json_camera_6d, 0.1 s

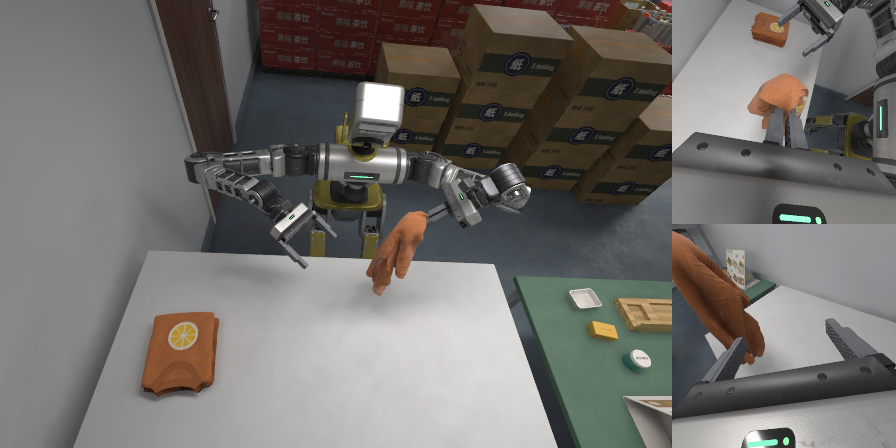R -47 66 909, 71 70 -2, -60 59 -54, 110. L 226 -6 871, -79 46 41, -14 -79 60, 5. Base. Camera 1892, 10 -61 -78
{"right": {"position": [-0.047, 0.066, 0.909], "rotation": [0.362, -0.400, -0.842, -0.598, 0.593, -0.539], "gripper": 0.110}, "left": {"position": [0.226, -0.006, 0.871], "rotation": [-0.597, -0.418, -0.684, -0.140, -0.786, 0.602], "gripper": 0.005}, "base": [0.000, 0.000, 0.000]}

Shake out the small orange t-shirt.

{"right": {"position": [-0.047, 0.066, 0.909], "rotation": [0.362, -0.400, -0.842, -0.598, 0.593, -0.539], "gripper": 0.110}, "left": {"position": [0.208, -0.023, 0.852], "rotation": [-0.548, -0.435, -0.714, -0.157, -0.785, 0.599], "gripper": 0.000}, "base": [0.000, 0.000, 0.000]}
